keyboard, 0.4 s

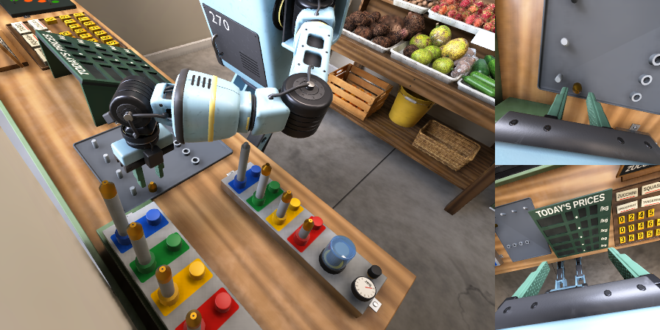R -380 201 837, 0 100 0, -69 0 72, 110. L -162 523 417, 0 100 0, 71 0 70, 35. Base. Camera 575, 9 73 67, 99 -12 0

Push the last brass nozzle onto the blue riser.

L> f5
